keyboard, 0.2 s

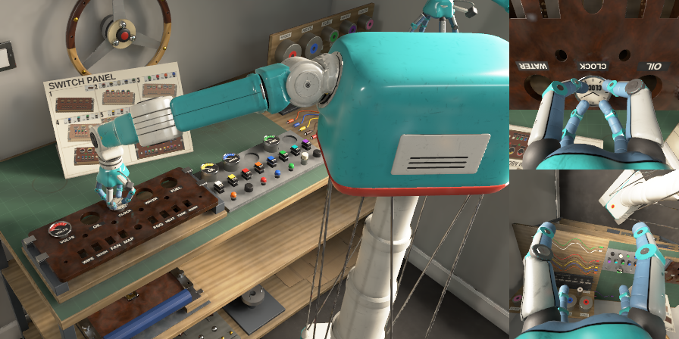R 534 637 1439, 0 100 0, -100 0 -9, 126, tips 0 -73 123, 72 0 123, 0 72 123, -72 0 123. L -322 1022 1136, 1 100 -1, -8 -1 -100, 31, tips 0 25 122, 20 0 121, 0 -20 121, -20 0 121. Base. Camera 1111, 4 62 79, 100 -6 0

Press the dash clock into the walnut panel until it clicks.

L> d18 r12 w14 z33 thumb 0 6 0 index 8 0 0 middle 0 -8 0 ring -9 0 0
